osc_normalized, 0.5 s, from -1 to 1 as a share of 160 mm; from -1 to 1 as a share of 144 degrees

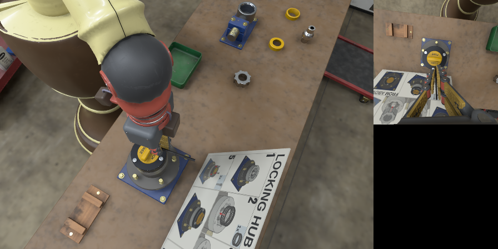R 515 -341 205, 0 -1 -100, -2 100 -1, 4. Camera 629 -487 726, -13 38 -91, 94 35 1

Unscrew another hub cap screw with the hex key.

[-0.138, 0.058, -0.002, 0.002, -0.005, -0.414, 1.00]
